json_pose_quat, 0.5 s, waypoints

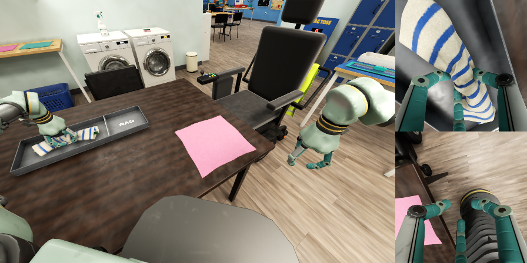R 451 -268 131, 0 0 -100, -100 0 0, 46, tips 0 -31 147, 27 15 146, -27 15 147. L 444 740 25, 14 14 -98, 70 68 19, 42, tips 0 31 147, 21 -18 146, -20 -20 145. Base. Camera 105 18 539, 70 14 -70, 20 -98 0
{"right": {"position": [0.451, -0.268, 0.131], "rotation": [0.001, -0.708, 0.706, 0.000], "gripper": 0.046, "thumb": [0.000, -0.031, 0.147], "index": [0.027, 0.015, 0.146], "middle": [-0.027, 0.015, 0.147]}, "left": {"position": [0.444, 0.740, 0.025], "rotation": [0.037, 0.388, 0.916, 0.090], "gripper": 0.042, "thumb": [0.000, 0.031, 0.147], "index": [0.021, -0.018, 0.146], "middle": [-0.020, -0.020, 0.145]}, "base": [0.000, 0.000, 0.000]}

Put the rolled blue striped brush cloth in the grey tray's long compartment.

{"right": {"position": [0.451, -0.268, 0.130], "rotation": [-0.002, -0.709, 0.705, 0.000], "middle": [-0.026, 0.015, 0.147]}, "left": {"rotation": [0.038, 0.388, 0.916, 0.091], "gripper": 0.059, "thumb": [0.000, 0.037, 0.146], "index": [0.032, -0.018, 0.147], "middle": [-0.038, -0.016, 0.147]}}
